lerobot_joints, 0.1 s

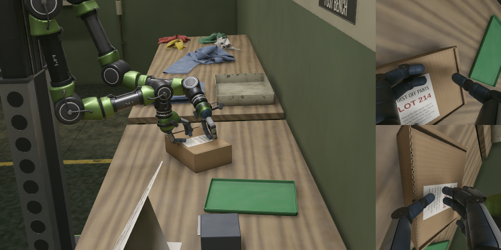R joints -21 -1 100 1 -96 -22, 504 -17 101, 50 46 -73, 53 50 68, 14, tips 0 -16 145, 12 16 146, -12 16 146. L joints -15 14 74 57 -53 93, 621 -30 93, 34 -28 -90, 20 -91 36, 45, tips 0 32 130, 12 -32 131, -12 -27 129. Torso joints 709. Base. Camera 662 -1807 819, -8 93 -35, 100 6 -5
{"right_j1.pos": -21.1, "right_j2.pos": -0.8, "right_j3.pos": 99.9, "right_j4.pos": 0.8, "right_j5.pos": -96.4, "right_j6.pos": -21.8, "right_grip.pos": 11, "right_thumb_x.pos": 0.0, "right_thumb_y.pos": -15.6, "right_thumb_z.pos": 144.7, "right_index_x.pos": 11.5, "right_index_y.pos": 15.6, "right_index_z.pos": 146.4, "right_middle_x.pos": -11.5, "right_middle_y.pos": 15.5, "right_middle_z.pos": 146.4, "left_j1.pos": -15.4, "left_j2.pos": 14.0, "left_j3.pos": 74.1, "left_j4.pos": 56.8, "left_j5.pos": -53.3, "left_j6.pos": 93.2, "left_grip.pos": 35, "left_thumb_x.pos": 0.0, "left_thumb_y.pos": 32.2, "left_thumb_z.pos": 129.6, "left_index_x.pos": 11.5, "left_index_y.pos": -31.6, "left_index_z.pos": 130.9, "left_middle_x.pos": -11.5, "left_middle_y.pos": -27.5, "left_middle_z.pos": 129.4, "t1.pos": 709.3, "forward.pos": 0.0, "left.pos": 0.0, "turn_left.pos": 0.0}

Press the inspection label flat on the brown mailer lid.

{"right_j1.pos": -21.1, "right_j2.pos": -0.9, "right_j3.pos": 99.2, "right_j4.pos": 0.6, "right_j5.pos": -96.5, "right_j6.pos": -21.7, "right_grip.pos": 36, "right_thumb_x.pos": 0.0, "right_thumb_y.pos": -48.1, "right_thumb_z.pos": 147.7, "right_index_x.pos": 11.5, "right_index_y.pos": 20.1, "right_index_z.pos": 146.4, "right_middle_x.pos": -11.5, "right_middle_y.pos": 20.1, "right_middle_z.pos": 146.4, "left_j1.pos": -15.0, "left_j2.pos": 14.1, "left_j3.pos": 73.4, "left_j4.pos": 58.1, "left_j5.pos": -53.3, "left_j6.pos": 91.7, "left_grip.pos": 41, "left_thumb_x.pos": 0.0, "left_thumb_y.pos": 36.4, "left_thumb_z.pos": 134.1, "left_index_x.pos": 11.5, "left_index_y.pos": -35.1, "left_index_z.pos": 135.3, "left_middle_x.pos": -11.5, "left_middle_y.pos": -40.9, "left_middle_z.pos": 137.4, "t1.pos": 708.3, "forward.pos": 0.1, "left.pos": 0.0, "turn_left.pos": 0.0}
